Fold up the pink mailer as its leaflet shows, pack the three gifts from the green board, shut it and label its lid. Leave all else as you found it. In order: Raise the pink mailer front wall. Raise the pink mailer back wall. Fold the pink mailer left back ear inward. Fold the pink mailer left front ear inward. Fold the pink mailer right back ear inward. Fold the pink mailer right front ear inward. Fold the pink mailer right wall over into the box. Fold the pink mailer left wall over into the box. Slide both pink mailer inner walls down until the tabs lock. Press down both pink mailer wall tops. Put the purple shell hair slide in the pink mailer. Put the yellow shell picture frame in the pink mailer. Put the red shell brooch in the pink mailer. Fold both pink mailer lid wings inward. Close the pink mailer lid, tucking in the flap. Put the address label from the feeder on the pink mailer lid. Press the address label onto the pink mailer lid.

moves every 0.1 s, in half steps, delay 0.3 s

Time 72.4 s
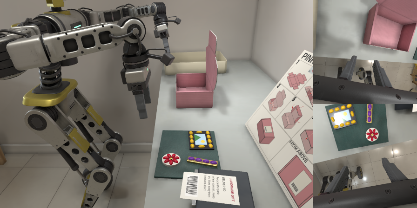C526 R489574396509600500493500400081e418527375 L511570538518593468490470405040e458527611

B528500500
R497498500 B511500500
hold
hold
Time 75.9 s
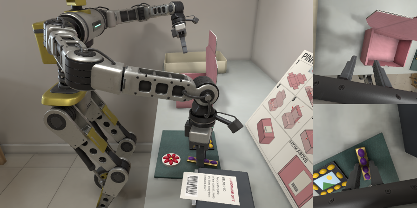C526 R525605381500600500469500405021e454537382 L530570537518593468490470405040e475527610

R505430575500444500500
R504466590500442500500
R504486609501444501500e525494514
R503490624501444501500e536494522
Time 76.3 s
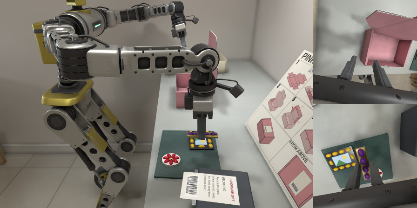C526 R525589391500600500498500400021e454531381 L530570537518593468490469405040e475527610

R502492634500442500500e544498529
R503494640500442500500e551500539
R501494644500444500500e559498548
R500496646500444500500e565496559
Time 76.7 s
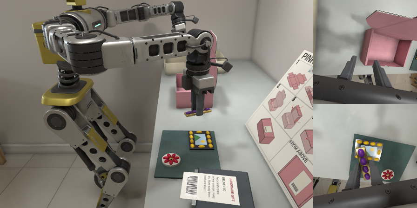C526 R526586421500600500546500411021e461530386 L530571537518593468490470405040e475527610

R501498642501444501500
R502498637501448501500
R501500639501454499500
R500502643501458499500
